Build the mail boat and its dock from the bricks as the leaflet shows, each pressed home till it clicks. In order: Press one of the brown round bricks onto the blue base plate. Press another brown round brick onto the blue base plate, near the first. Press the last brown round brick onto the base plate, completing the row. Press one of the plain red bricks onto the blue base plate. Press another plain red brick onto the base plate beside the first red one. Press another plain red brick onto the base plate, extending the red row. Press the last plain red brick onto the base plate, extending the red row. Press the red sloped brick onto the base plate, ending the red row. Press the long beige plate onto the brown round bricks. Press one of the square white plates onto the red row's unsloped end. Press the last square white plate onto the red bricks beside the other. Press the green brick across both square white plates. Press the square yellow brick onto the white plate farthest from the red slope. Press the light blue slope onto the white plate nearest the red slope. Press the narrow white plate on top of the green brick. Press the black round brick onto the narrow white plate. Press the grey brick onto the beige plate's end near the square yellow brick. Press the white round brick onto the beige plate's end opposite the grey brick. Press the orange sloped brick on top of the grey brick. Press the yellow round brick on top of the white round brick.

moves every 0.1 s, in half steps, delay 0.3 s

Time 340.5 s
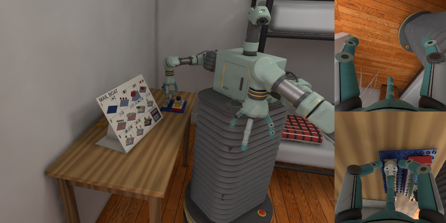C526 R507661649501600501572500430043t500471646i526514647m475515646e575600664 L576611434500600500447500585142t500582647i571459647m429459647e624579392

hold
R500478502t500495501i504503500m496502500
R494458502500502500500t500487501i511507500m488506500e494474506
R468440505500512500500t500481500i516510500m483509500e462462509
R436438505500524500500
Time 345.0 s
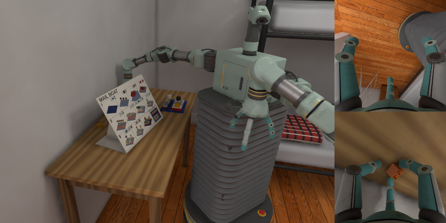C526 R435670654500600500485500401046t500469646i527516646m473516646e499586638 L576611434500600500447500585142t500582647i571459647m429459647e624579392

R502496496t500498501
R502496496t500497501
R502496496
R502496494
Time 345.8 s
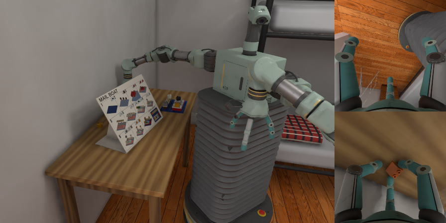C526 R435670653500600500485500401043t500471647i526515647m474515647e499586638 L576611434500600500447500585142t500582647i571459647m429459647e624579392

Rt500505500i495497500m505497500
Rt500505500i495497500m505497500
Rt500505500m502499500
Rt500505500i499500499m501500499
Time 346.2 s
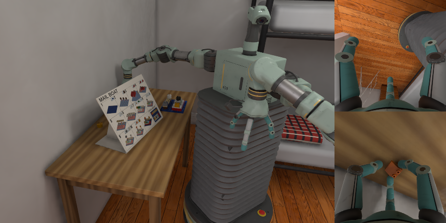C526 R434670653500600500485500401039t500473647i524514647m476514647e499586638 L576611434500600500447500585142t500582647i571459647m429459647e624579392

Rt500504498i491496496m509496496
Rt500510495i481490491m519490491
Rt500516491i474486485m526486485
Rt500515491i471487483m528486483
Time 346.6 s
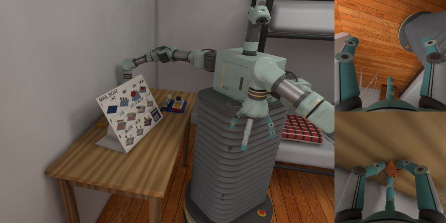C526 R434670653500600500485500401032t500479647i522512647m477512647e499586638 L576611434500600500447500585142t500582647i571459647m429459647e624579392

Rt500506497i475493487m525492487
Rt500500501i475495488
Ri475496488
Rm525494488
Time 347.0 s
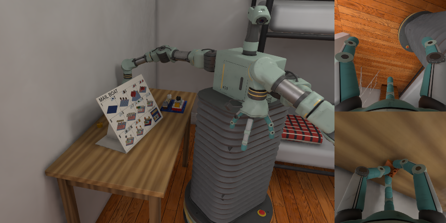C526 R434670653500600500485500401018t500492639i520503645m479506645e499586638 L576611434500600500447500585142t500582647i571459647m429459647e624579392

Rt500499501i476497489m523495489
Rt500498501i477498490m522495490
Ri478499490m522496490
Rt500498502i478500491m521496491
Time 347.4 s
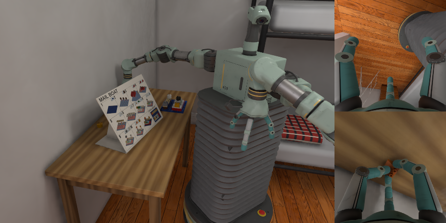C526 R434670653500600500485500401018t500492640i520503645m479506645e499586638 L576611434500600500447500585142t500582647i571459647m429459647e624579392

R502484500t500498501m521497491
R502464500t500499500i478499490m522496490
R506432498500494500500i479499491m522497491
R512400494500486500500
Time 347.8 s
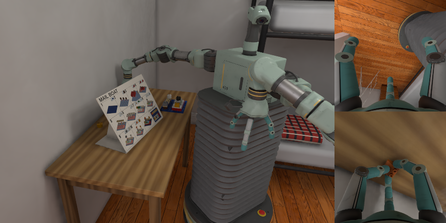C526 R434670653500600500485500401020t500490641i520504645m478506645e499586638 L576611434500600500447500585142t500582647i571459647m429459647e624579392

R528384486500468500500t500502500i477498490m524495489
R546384477500446500500i476498489m525495488
R561404471500426500500
R569430467500412500500t500501500m524496489
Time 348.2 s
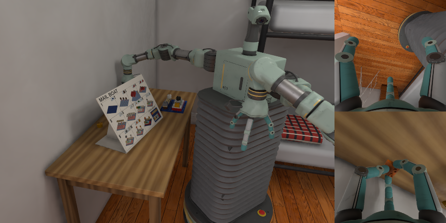C526 R435660652500600500489500401020t500489641i520504645m478506645e502583641 L576611434500600500447500585142t500582647i571459647m429459647e624579392

R571456465498406500500t500499500i477500490m523496490e567516543
R573476463498404500500i478500491m522497490e563520537
R573486463498404500500t500498501i479501492m521497491e561524533
R575492463498404502500i479500491e559524531
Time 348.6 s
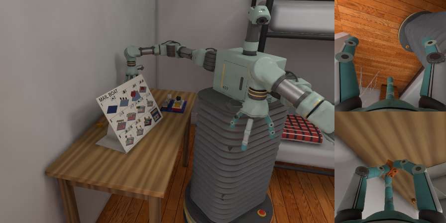C526 R444645648500600500527500404020t500490642i520505645m478506645e513581650 L576611434500600500447500585142t500582647i571459647m429459647e624579392

R573496463498404502500t500500501i478499490m523497490e558526527
R575498463498404502500
R573496463498404502500i478500491m522497491
R573496463498406500500t500499500i479500491m521497491
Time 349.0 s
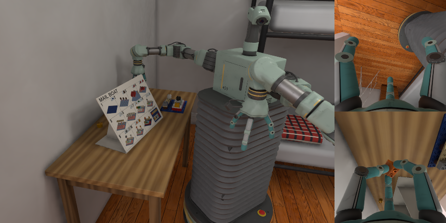C526 R455643642499600499572500430021t500488642i520505645m478506646e523585657 L576610434500600500447500585142t500582647i571459647m429459647e624579392

R573496463498406502500t500498500i480500492m520498491e546522515
R575496463498406502500i481501493m520498492e546526513
R575498463498404502500t500501499i484497493m517496493e546532511
R575498463498404502500t500504498i481495491m520494491
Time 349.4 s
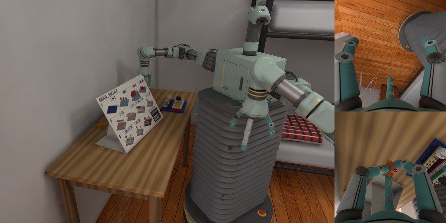C526 R466643636499600498597500475021t500488642i520505645m478507646e532588660 L576611434500600500447500585142t500582647i571459647m429459647e624579392

R573498463498404502500t500505498i479494490m522493490
R573498463498404504500e542530505
R573498463498404504500t500502499e544532505
R573500463498404504500t500501500i480497491m520495491e542534503
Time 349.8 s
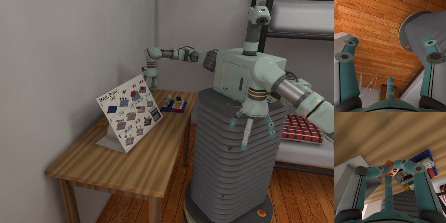C526 R478643630499600497596502527020t500489641i520504645m478506646e540593662 L576611434500600500447500585142t500582647i571459647m429459647e624579392

R573506463498406504500t500499500i481498492m520496492e540538499
R573516463498406504500m519497492e542544497
R567528467498414504500i482499492e540550493
R558540471498426504500i481498492e538556489
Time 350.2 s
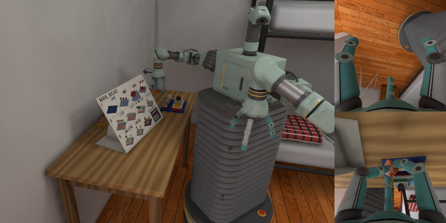C526 R489644624499600495570504572019t500490641i520504645m479506645e547598663 L576611434500600500447500585142t500582647i571459647m429459647e624579392

R544546479500446502500t500501500i480498491m521496491
R526544488500466502500i479497490m521495490
R514534494500484500500
R506520498
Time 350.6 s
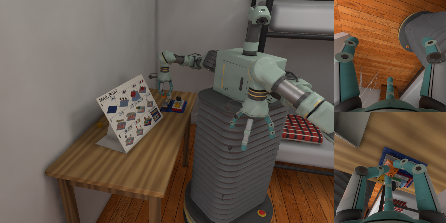C526 R499648619499600494531506595020t500489641i520504645m479506646e554605663 L576611434500600500447500585142t500582647i571459647m429459647e624579392

R504510500i480498491m521496491
hold
Ri480499492m520497491
Rt500499500
